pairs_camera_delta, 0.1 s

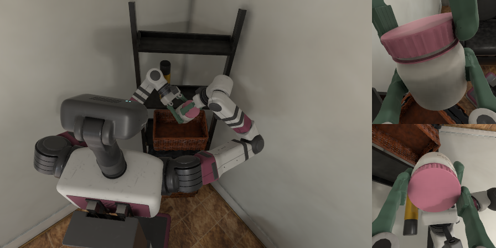R 25 -65 894, -45 28 85, -80 29 -52, 72. L 2 -45 946, 65 74 17, -58 63 -52, 80. Camera 2012, 10 -58 -81

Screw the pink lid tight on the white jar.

R: position x=-1 y=+1 z=+1 rotation rx=-9.1 ry=+5.8 rz=+17.3 grip=-11 | L: position x=+0 y=+0 z=-2 rotation rx=+0.1 ry=+0.1 rz=-0.1 grip=-14
